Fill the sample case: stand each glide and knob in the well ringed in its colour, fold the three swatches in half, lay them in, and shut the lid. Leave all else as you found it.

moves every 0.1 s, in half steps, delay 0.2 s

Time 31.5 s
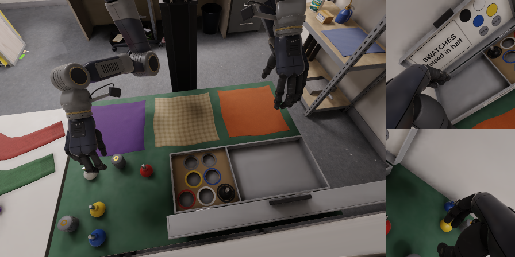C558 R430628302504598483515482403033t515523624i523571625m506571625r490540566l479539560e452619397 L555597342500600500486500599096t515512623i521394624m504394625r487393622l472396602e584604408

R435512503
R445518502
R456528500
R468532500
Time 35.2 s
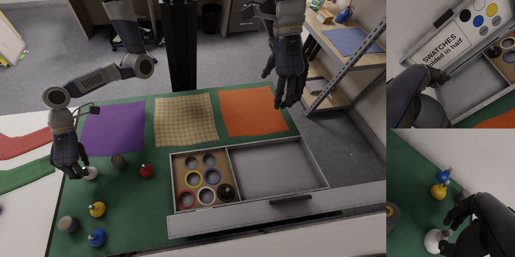C558 R409647303503598483515482403022t516528624i523565625m506565625r490540566l479539560e447619395 L555597342500600500486500599096t515512623i521394624m504394625r487393622l472396602e583604408

Rt500503500i500495500m500496500
Rt500503500i500495500m500495500
Rt500503500i500495500m500495500
Rt500504500i500495500m500495500
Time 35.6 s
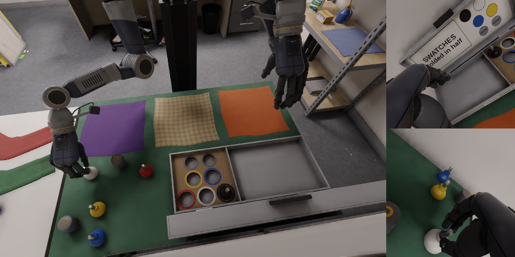C558 R409647303503598483515482403013t515531624i523559625m506559625r490540566l479539560e447619395 L555597342500600500486500599096t515512623i521394624m504394625r487393622l472396602e583604408

Rt500504500i500495500m500495500
Rt500504500i500495500m500495500
Rt500502499i500498499m500499499
Rt501507498i499497498m500498498r500500498l500500498
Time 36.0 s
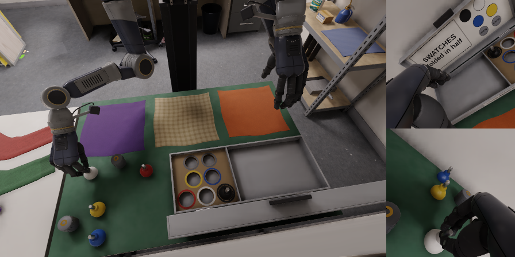C558 R409647303503598483515482403004t515535624i524554626m506554626r490540566l479539560e447619395 L555597342500600500486500599096t515512623i521394624m504394625r487393622l472396602e583604408

Rt501511496i498496497m500496497r500500497
Rr500500497l501500497
Rt501510497i499494498m500494498r500500497
Rr500500497l501501498
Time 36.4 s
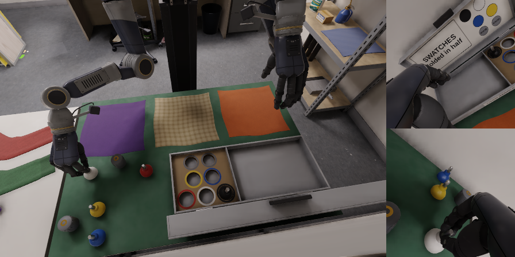C558 R409647303503598483515482403002t515536624i523553625m506554625r490540563l479539557e447619395 L555597342500600500486500599096t515512623i521394624m504394625r487393622l472396602e583604408

Rr500500497l500500498
Rt501510497m499495497r500500497l500500498
R500490502
R499474504r500501497l500501498
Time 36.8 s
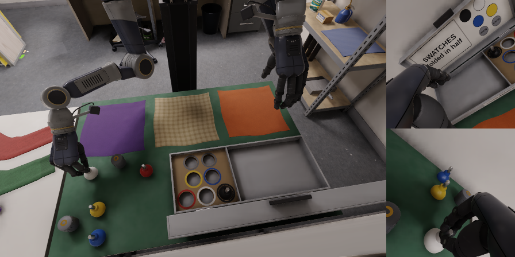C558 R409647303503598483515482403002t515536624i524552625m506553625r490540560l479540555e447619395 L555597342500600500486500599096t515512623i521394624m504394625r487393622l472396602e583604408

R501458504
R506446503502500500500
R518440499r500501499l500501498
R537442495
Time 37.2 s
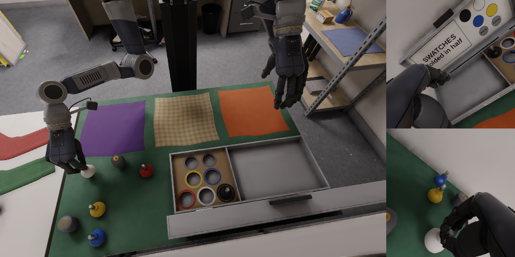C558 R410641303502598483515483403001t515536624i524552625m506553625r490540557l478540553e447618394 L555597342500600500486500599096t515512623i521394624m504394625r487393622l472396602e583604408

R551452493
R558466492r499501499l500501500
R558480492
R558490492
